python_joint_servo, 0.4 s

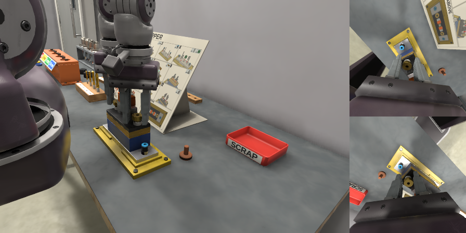R joints -30 3 34 121 0 21 -19, 290 -55 112, 1 1 -100, -76 65 0, 31. L joints -27 6 31 122 -1 21 -102, 303 66 112, 0 0 -100, 77 -64 0, 34. Torso joints 709. Base. Camera 90 -442 317, 57 71 -42, 80 -60 6
right.servo_j([-0.530, 0.056, 0.599, 2.117, -0.001, 0.358, -0.337])
right.gripper.move(0.031)
left.servo_j([-0.473, 0.113, 0.536, 2.126, -0.015, 0.364, -1.776])
left.gripper.move(0.034)
torso.move(0.709)
base.move(0.000, 0.000, 0.000)

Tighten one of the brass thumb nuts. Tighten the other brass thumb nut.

right.servo_j([-0.504, 0.072, 0.596, 2.093, 0.005, 0.371, -1.179])
right.gripper.move(0.037)
left.servo_j([-0.479, 0.090, 0.549, 2.147, -0.013, 0.358, -0.957])
left.gripper.move(0.039)
